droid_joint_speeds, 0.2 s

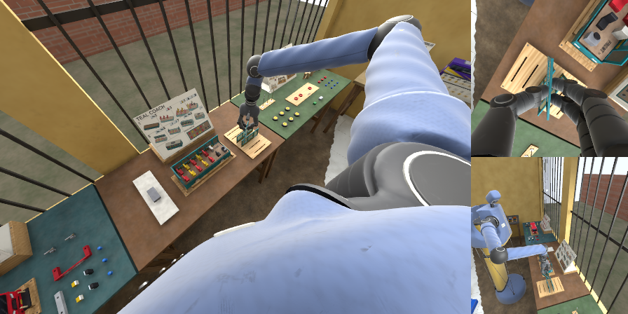R joints 92 60 -111 107 -67 -6 87, 694 -415 215, 4 4 -100, 66 75 6, 0, tips 0 -11 176, 15 10 178, -15 10 178. Torso joints 919. Base. Head -27 57. Camera 120 -42 921, 49 -25 -84, -46 -89 0

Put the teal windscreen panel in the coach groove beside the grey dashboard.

[0.12, -0.24, -0.03, 0.03, -0.05, 0.12, -0.85, 1.00, 0.000, 0.000, 0.000, 0.000, 0.000, 0.000, 0.000, 0.000, 0.000, -0.018, 0.000, 0.000, 0.00, 0.00, 0.00]
